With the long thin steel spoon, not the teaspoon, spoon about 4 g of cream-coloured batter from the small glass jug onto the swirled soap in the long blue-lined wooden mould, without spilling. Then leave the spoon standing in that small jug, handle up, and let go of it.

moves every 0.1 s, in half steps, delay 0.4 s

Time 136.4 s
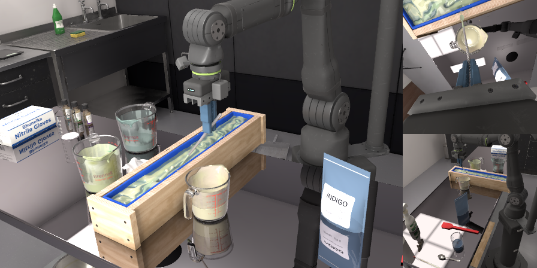C526 R502607472498600501559500581006

R490562508490500486500
R494544504492500492500
R498522502
R500510500504500506500
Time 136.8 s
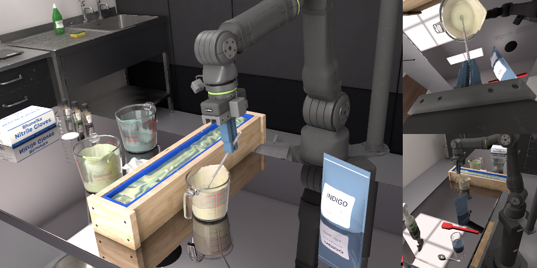C526 R511619467511599492559500581006

R508520492527502533500
R521532481550500563500
R537522469562498584500
R545510463565498592500
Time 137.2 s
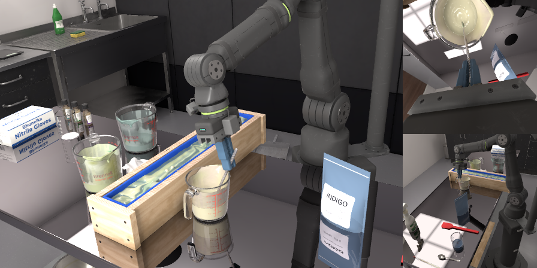C526 R509629468518597487559500581006

R535520473565500594500
R521532483560500586500
R512504490537498553500
R512474492
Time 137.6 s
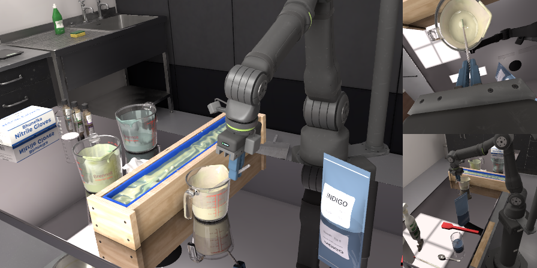C526 R513634465479596517559498581006

R506470500
hold
hold
R500500500
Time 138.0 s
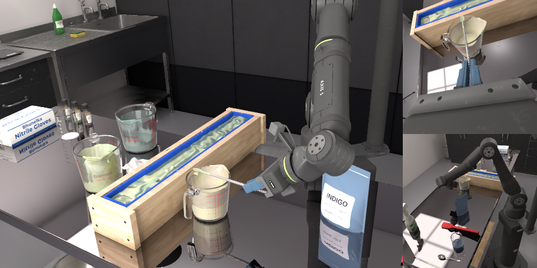C526 R519637460434557549559499581006

hold
hold
hold
hold
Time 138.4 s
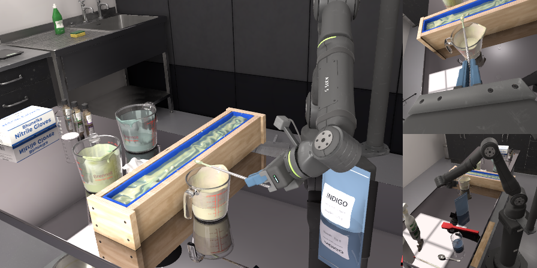C526 R520633460433556549559500581006

hold
hold
hold
hold
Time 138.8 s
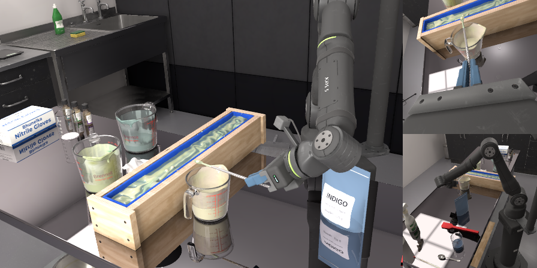C526 R520633460433556549559500581006

hold
hold
hold
hold
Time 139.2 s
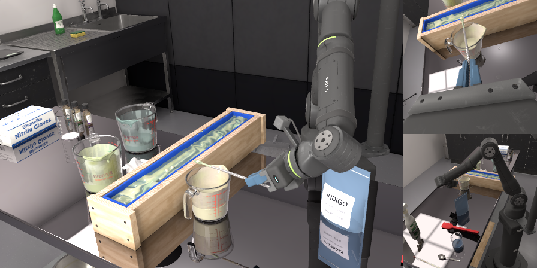C526 R520633460433556549559500581006

R494498502500500502500
R488498506
R476500513500500502500
R463502519
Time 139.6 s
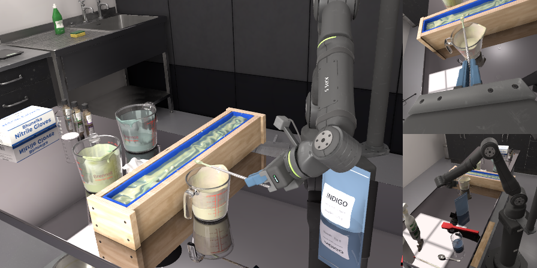C526 R520633460433556549559500581006

R449504527
R439504532
R437506534
R441506530498500498500
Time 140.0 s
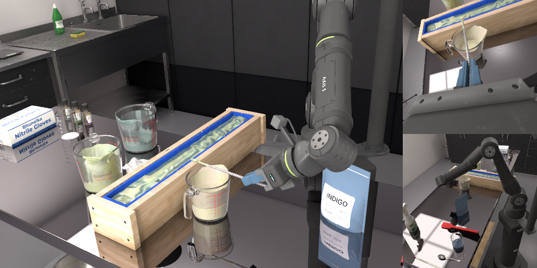C526 R517633462432555549559500581006

R449486525488500486500
R467464519477500467500
R478448515465500453500
R480444513461500447500
